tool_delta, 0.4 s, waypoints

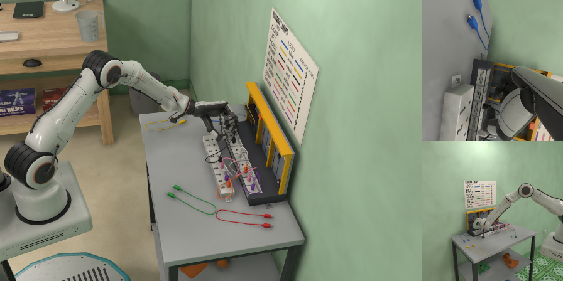R 133 1167 1389, 63 49 -59, 71 -7 70, 10, tips 25 44 154, 25 90 156, 9 61 105, -14 58 92, -30 56 83. Base. Camera 2033, 3 65 76, 100 -4 0

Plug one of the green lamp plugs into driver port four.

R509466452479501496499t500500500i500500500m500500500r500499501l501499501 B500500500
